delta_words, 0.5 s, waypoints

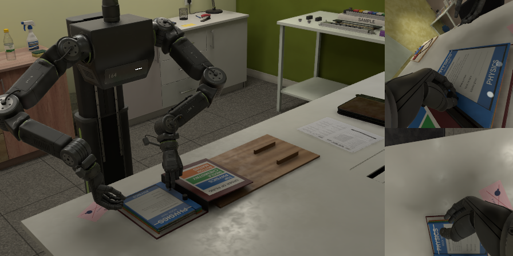R -244 811 1278, 92 37 -14, -37 93 6, 18, tips 12 24 105, 18 54 105, 4 55 105, -11 55 102, -23 57 92. L -106 869 1475, 0 100 0, -20 0 98, 9, tips 12 -28 105, 21 -48 105, 5 -50 105, -9 -36 47, -18 -35 43. Base. Camera 920, -1 41 91, 100 3 0

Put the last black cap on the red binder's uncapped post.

R right 0 tipaway 0 close 1t500499500m500500500l500500500 L down 7 near 1 close 9t502487496i498508497m500505497r500500500l501501501 B500500500
